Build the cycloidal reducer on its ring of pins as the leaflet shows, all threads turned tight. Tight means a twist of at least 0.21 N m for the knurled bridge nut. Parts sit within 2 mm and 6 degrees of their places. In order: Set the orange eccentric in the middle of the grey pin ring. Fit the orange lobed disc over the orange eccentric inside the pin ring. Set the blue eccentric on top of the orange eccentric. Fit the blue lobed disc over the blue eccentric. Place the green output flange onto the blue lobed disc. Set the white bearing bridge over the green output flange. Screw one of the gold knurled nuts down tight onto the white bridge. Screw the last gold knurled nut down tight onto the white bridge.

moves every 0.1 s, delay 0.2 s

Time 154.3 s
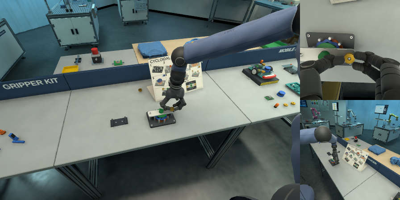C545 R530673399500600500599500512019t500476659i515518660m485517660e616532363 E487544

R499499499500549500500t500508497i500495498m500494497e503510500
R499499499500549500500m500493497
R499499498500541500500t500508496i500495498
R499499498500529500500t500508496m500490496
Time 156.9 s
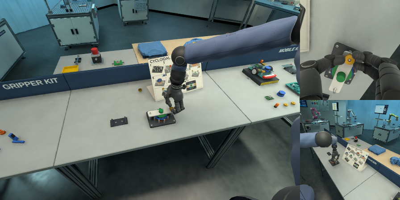C545 R530673399500600500553500415017t500477659i515514659m485519661e619539362 E487544

R496499497500504499500
R496499497500504499500
hold
hold
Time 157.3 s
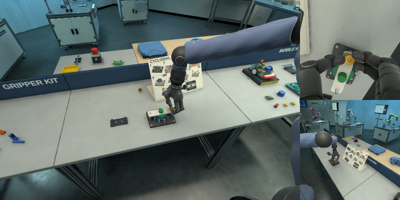C545 R530673399500600500548500413017t500477659i515513659m485519661e619540362 E487544

Rt500512494i500496498m500486493
R497498497t500504498i500499499m500495498
Rt500499500i500501500m500501500
Rt500498500i500503500m500502500
Rt500496500i500504500m500504500
Rt500495500i500505500m500505500
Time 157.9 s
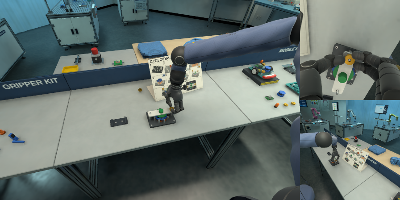C545 R530673399501600500547500412017t500477659i515513659m485519661e619540362 E487544

Rt500494499i500513500m500508499
Rt500497500i500516501m500506499
R498497498t500499500i500512501m500503499
R499495499i500504501
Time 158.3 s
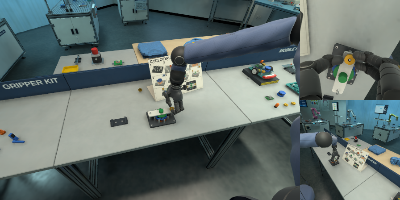C545 R530673399500600500547500412027t500472659i515518659m485524661e619540362 E487544

R499488499i500499500
R498481500501499500500
R489475503504494500500e495484500
R476473507509487498500e484482506
